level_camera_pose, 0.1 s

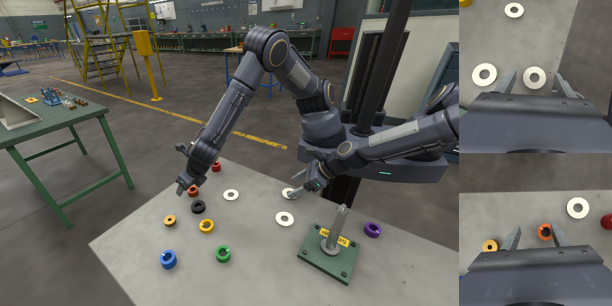R -190 505 565, -45 84 30, 55 0 83, 63. L 196 519 552, -62 74 25, 38 0 92, 79. Base. Camera 561, -4 55 84, 100 6 0
R452626391455584530555500583063 L549630388438574525538500592079 B500500500

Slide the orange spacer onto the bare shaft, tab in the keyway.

R457627394457584533561500579063
